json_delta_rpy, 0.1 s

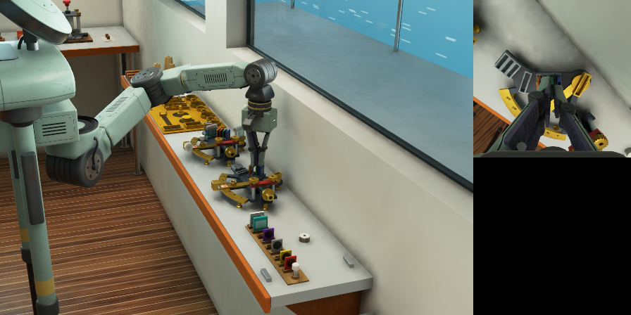R 712 -64 81, 0 0 -100, 64 -77 0, 4. Base. Camera -29 -1547 776, 38 84 -38, 91 -41 1

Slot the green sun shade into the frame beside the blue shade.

{"arm": {"position": {"x": -0.3, "y": -0.2, "z": 1.3}, "grip": 0.15}}
